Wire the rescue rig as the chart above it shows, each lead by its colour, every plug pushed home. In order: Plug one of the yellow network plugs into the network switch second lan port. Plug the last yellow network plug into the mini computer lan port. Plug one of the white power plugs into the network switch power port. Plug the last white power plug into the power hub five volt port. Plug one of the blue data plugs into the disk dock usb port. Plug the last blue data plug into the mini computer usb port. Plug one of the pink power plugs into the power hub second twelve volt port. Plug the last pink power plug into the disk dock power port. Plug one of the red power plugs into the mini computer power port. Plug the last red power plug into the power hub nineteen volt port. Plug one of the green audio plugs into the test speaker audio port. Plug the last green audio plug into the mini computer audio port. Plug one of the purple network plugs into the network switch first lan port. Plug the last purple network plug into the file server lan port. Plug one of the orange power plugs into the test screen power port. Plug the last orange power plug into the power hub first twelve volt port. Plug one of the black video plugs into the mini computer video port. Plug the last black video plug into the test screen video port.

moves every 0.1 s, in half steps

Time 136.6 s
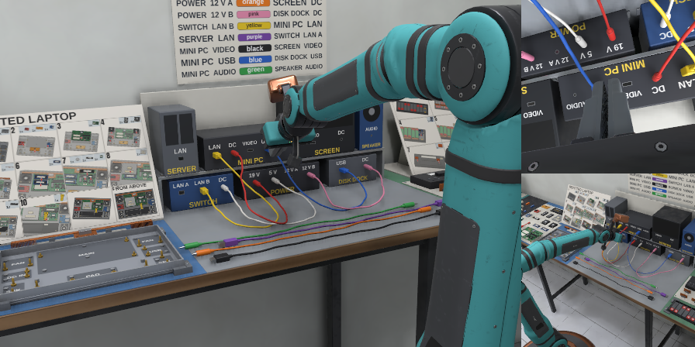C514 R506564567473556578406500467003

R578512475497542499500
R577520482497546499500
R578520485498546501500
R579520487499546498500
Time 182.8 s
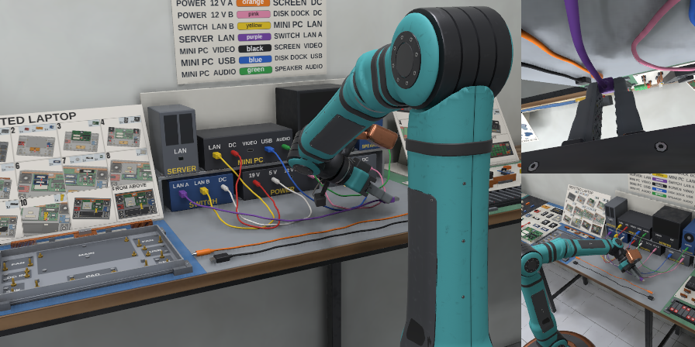C514 R570590554580555525470501595014

R425440464502460499500
R407464458500456500500
R398474457500454500500
R394478463501454502500
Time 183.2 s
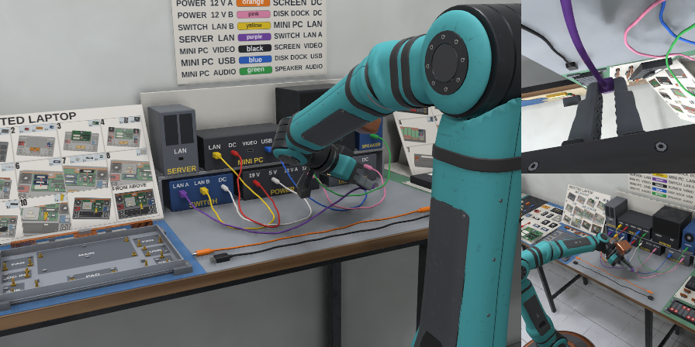C514 R555582547571555544447500585014

R389480467501452502500
R386480475499452503500
R384480480498454501500
R382480486498454501500
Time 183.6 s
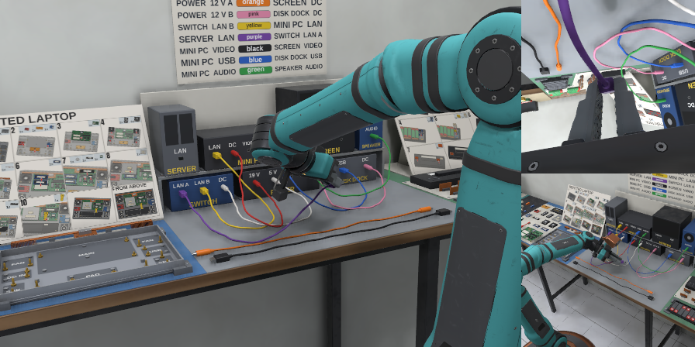C514 R535578542556555562425501567014

R381480488501454502500
R381480488501452502500
R381480488501452502500
R379480489499452503500
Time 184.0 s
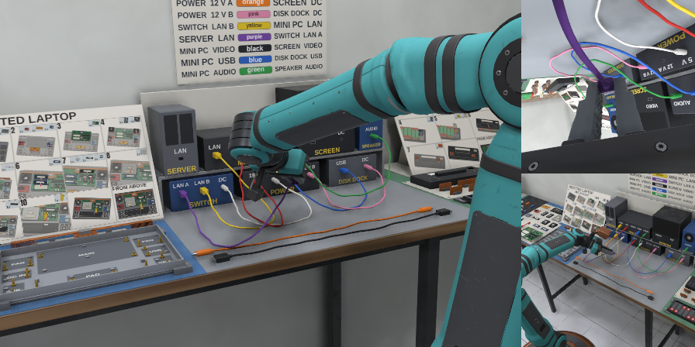C514 R514575540536555575410501543014

R379480489499452503500
R380478491501452502500
R383478494500452500500
R385476504500454500500
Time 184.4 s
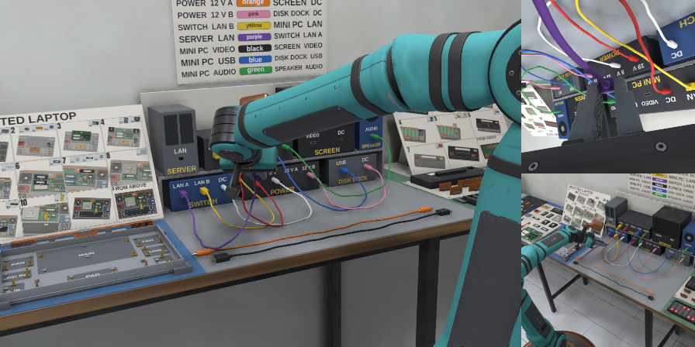C514 R493571538513555582401501515014

R389474515498454501500
R393472529499454503500
R397470540501452502500
R402470551501452502500
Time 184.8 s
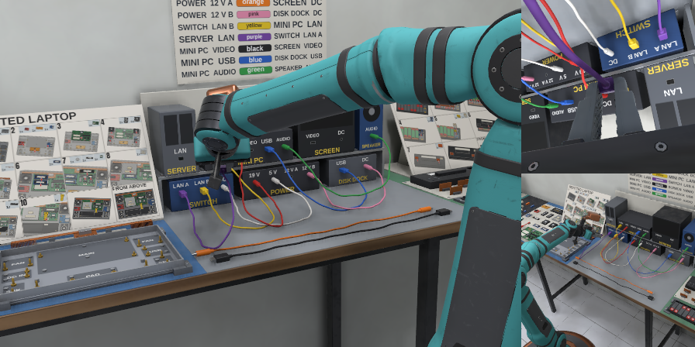C514 R473566542490556582401501487014

R406472560501454502500
R415482571501464502500
R427498581501474502500
R445512583501484502500
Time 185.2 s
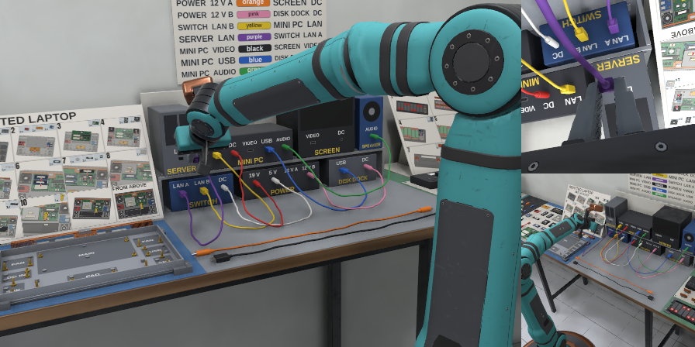C514 R457563553471556578406501465014

R460520577
R473518561
R481516544
R491510525
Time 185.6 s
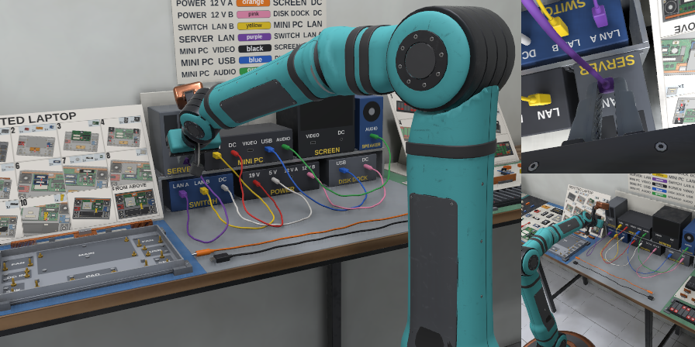C514 R451567565468556577408501461014

hold
hold
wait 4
R504496498
hold
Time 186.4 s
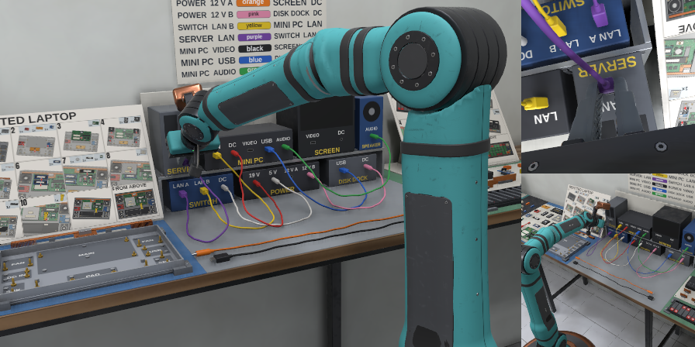C514 R451568567468556577408501461014

hold
hold
R502498499503498501500
R502496499505498502500
R502496499506500504500
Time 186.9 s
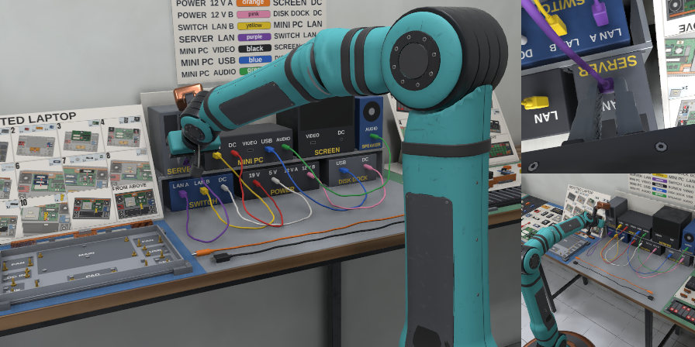C514 R451568567467554577408501461014

R501496497505500502500
R501498502
R498498505503500501500
R497498510
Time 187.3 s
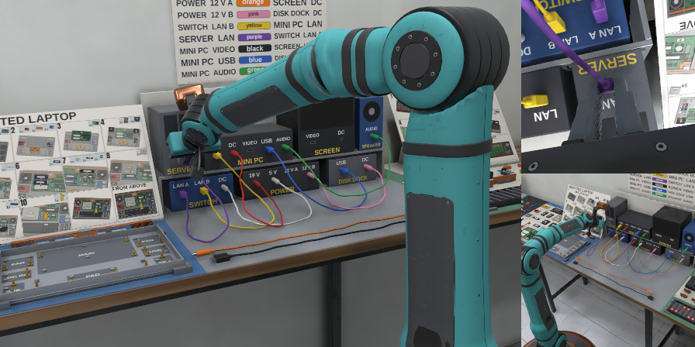C514 R451568567467552579408501461014

R496498510
R498496512
R497496510
R499496507
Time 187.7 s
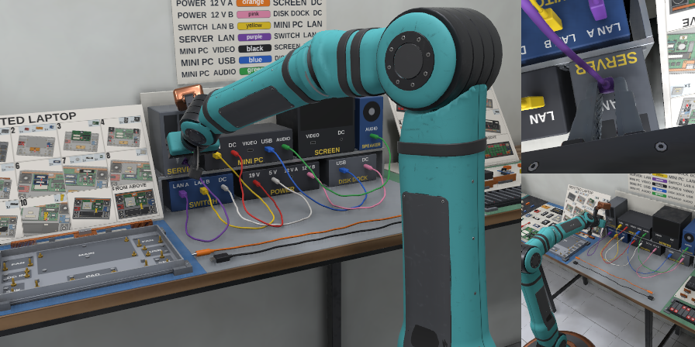C514 R450568570467552579408500461014

hold
hold
hold
R498496505
R496496512
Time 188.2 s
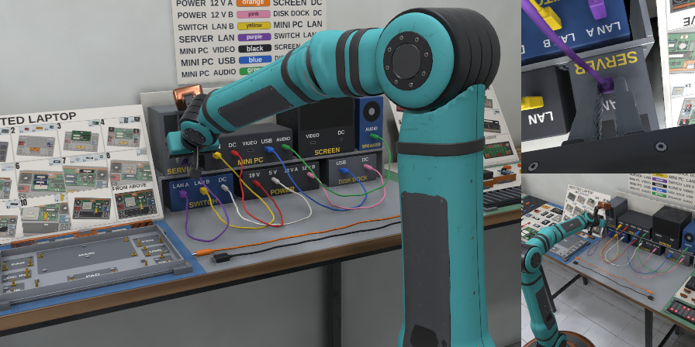C514 R449568570467552579408500461014

R494496517503500501500
R494496517
R493496516505500502500
hold
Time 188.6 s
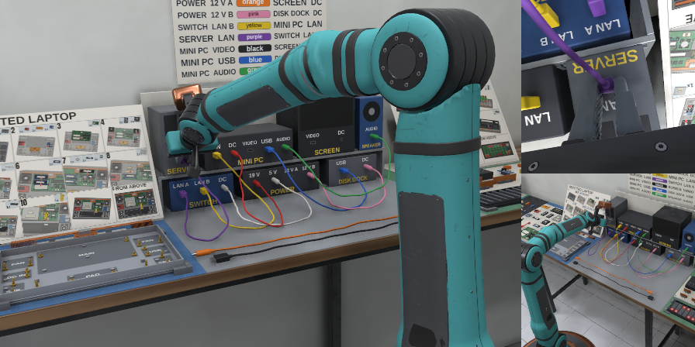C514 R449568572467552579408500461014

hold
R497496510
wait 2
R496496512
R495496515
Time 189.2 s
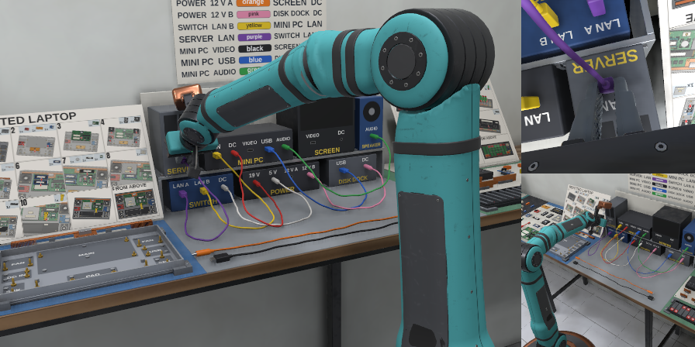C514 R449568572467552579408500461014

hold
R496496512
R499496507503500501500
R502496499
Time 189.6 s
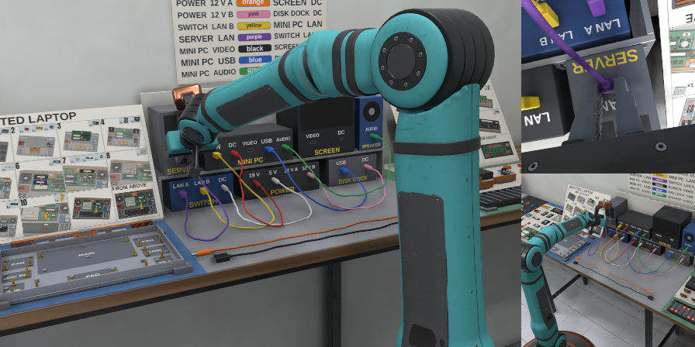C514 R449568572467553578408500461014

R503496497
hold
R501496497500500500500
hold
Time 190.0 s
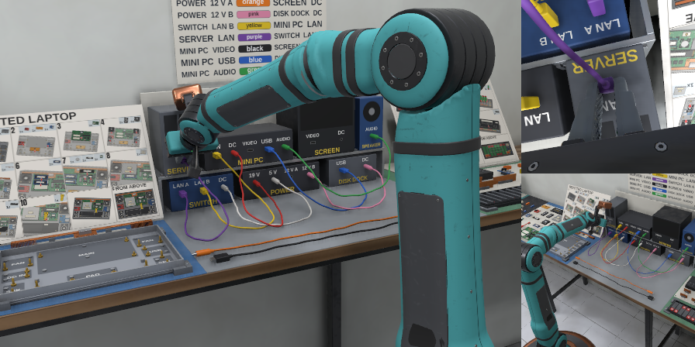C514 R449568572467552578408500461014

hold
hold
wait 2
R503496497502500499510
R503496497502500499509
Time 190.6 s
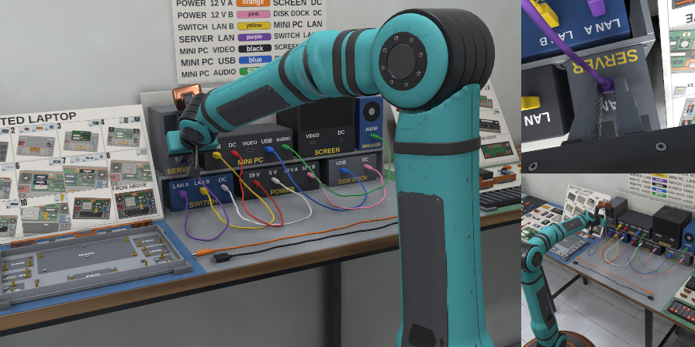C514 R449568572467552579408500461023

hold
hold
hold
hold
R506490489
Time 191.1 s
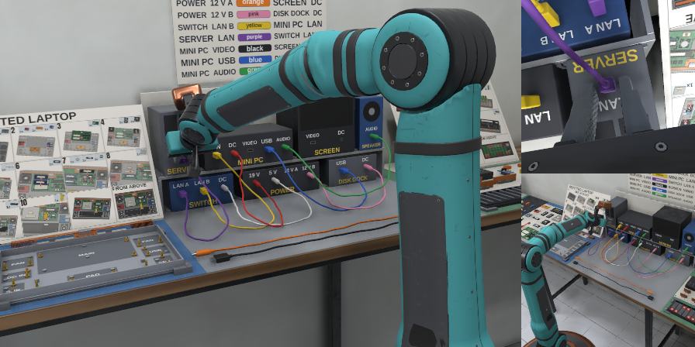C514 R449568571467552579408501461023

R512480476
R527462450500502500500
R544454432498506501497
R573464429498518501500
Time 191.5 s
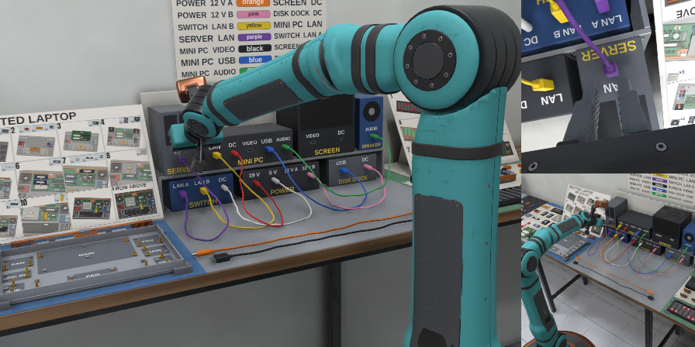C514 R454562563469552579407500463020

R598488438498528501500
R614510456497538499500
R622522465497542499500
R624526471496546500500
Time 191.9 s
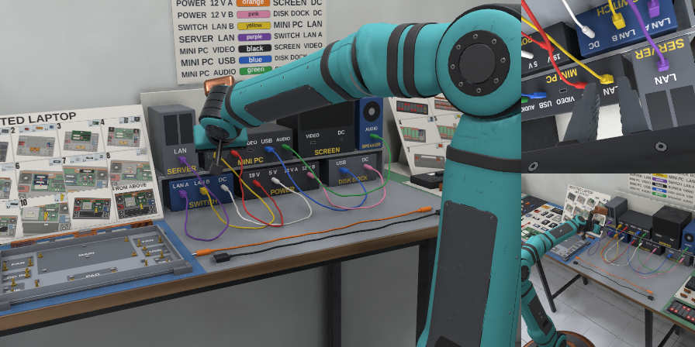C514 R474563555487553584401500484020

R625526473496546500500
R626526475496546500500
R627528478495546498500
R628526485496546500500
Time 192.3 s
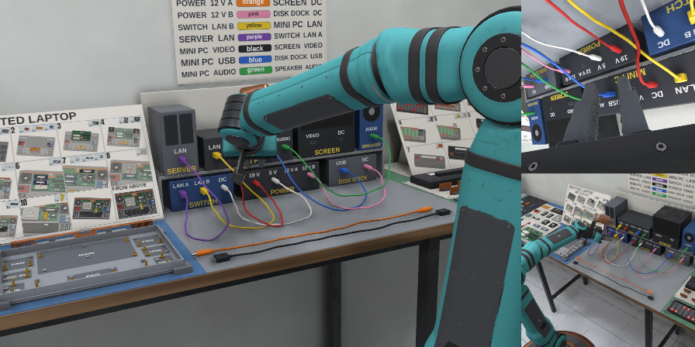C514 R496568551510556583401500512020

R629526488496546500500
R631524492496546500500
R632524496496548500500
R633522498496548500500
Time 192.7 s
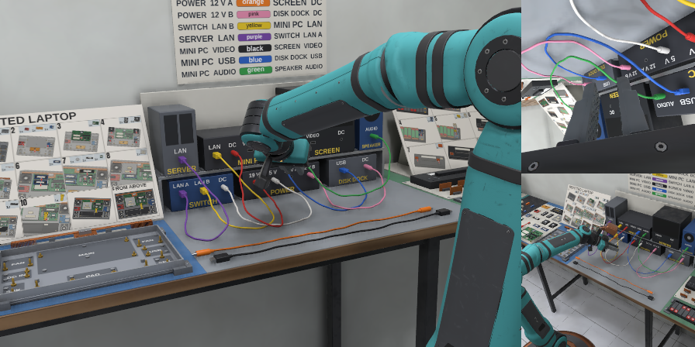C514 R519573550531558575408499539020

R632522500496546500500
R633522498498546501500
R633522498498546501500
R633524498498546501500
